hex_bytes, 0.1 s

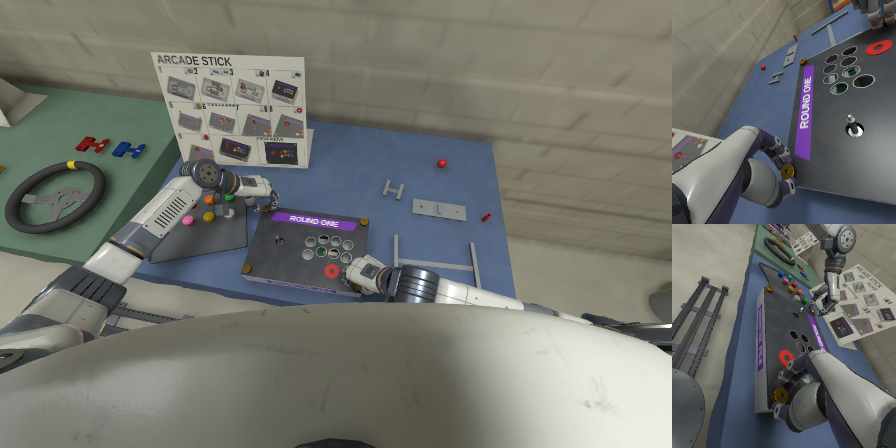R 57 651 162, 0 100 0, -78 0 62, 17, tips 14 32 124, 24 63 125, 7 64 126, -10 40 58, -21 40 53. L -219 650 406, -1 100 0, -91 -1 -41, 17, tips 16 -31 124, 24 -63 125, 6 -63 125, -9 -41 57, -21 -41 52. Base. Head -3 62. Camera 727, 0 88 47, 100 0 0

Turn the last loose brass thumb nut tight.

8068018017FC802A93FA88008008008008008008008008008008008008008008008008008008027FFA98FAD8008008008008008008008008007F47F77FB800800800800800800800800
